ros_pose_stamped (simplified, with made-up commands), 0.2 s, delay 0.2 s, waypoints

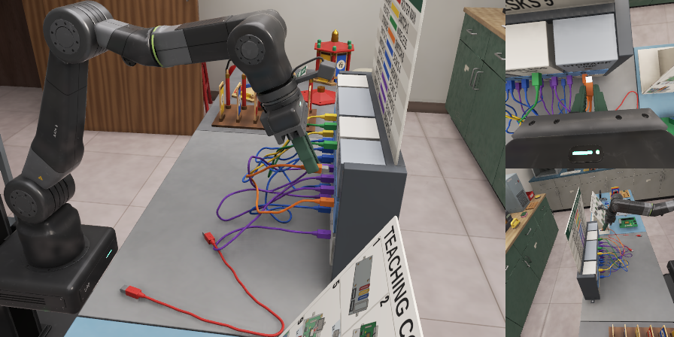R 699 -149 219, 44 0 -90, -1 -100 0, 13. Base. Camera 699 -855 591, -13 87 -48, 99 14 0
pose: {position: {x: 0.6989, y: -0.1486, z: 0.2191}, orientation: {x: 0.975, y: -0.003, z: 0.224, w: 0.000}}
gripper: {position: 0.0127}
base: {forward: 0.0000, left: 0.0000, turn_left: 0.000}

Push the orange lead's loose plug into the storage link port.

pose: {position: {x: 0.7062, y: -0.1481, z: 0.2158}, orientation: {x: 0.974, y: -0.002, z: 0.227, w: 0.002}}
gripper: {position: 0.0000}
base: {forward: -0.0003, left: 0.0000, turn_left: 0.000}
